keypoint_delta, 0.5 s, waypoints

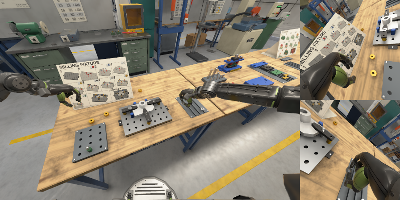R 219 499 449, 1 100 0, -36 0 93, 10, tips 17 29 107, 18 63 108, 6 44 65, -10 41 59, -21 40 53. L -409 411 377, 0 100 -1, -40 -1 -92, 29, tips 15 -25 124, 23 -69 125, 6 -69 126, -10 -40 66, -21 -39 60. Base. Head -1 46. Camera 572, 0 72 69, 100 0 0

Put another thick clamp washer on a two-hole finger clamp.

R378473514496501510503500492t500503498i500495498m500501499r499501499l500501500 L500500499499501501499501501t500500500i500499500m500500500r500500500l500500500 B500500500
